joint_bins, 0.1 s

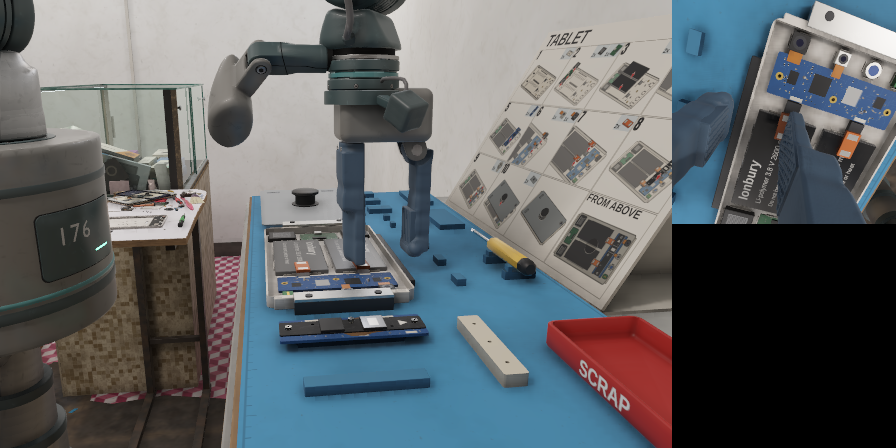R joints 14 43 99 -3 37 -124, 588 -147 44, 1 -3 -100, -92 -38 0, 40. Torso joints 246. Base. Camera 675 -642 203, -21 94 -26, 98 22 0

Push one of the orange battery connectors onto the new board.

128 128 128 128 128 128 114 128 128 128 128
